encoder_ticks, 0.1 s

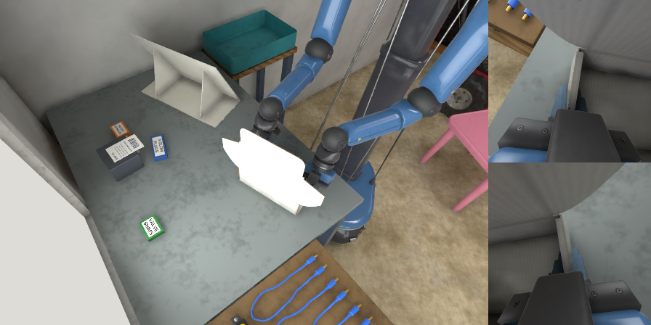R joints -12 10 79 0 -60 0, 596 -112 878, 48 9 -87, 20 -98 1, 13. L joints -20 4 86 -17 -66 34, 546 113 878, 48 12 -87, 19 -98 -3, 14. Torso joints 801. Base. Camera 1009 319 1720, -39 -44 -81, -74 67 0
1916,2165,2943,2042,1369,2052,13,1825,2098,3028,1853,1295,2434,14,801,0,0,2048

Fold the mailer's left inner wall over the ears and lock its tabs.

1900,2192,2903,2066,1387,2011,8,1835,2081,3041,1824,1288,2479,11,801,0,0,2048
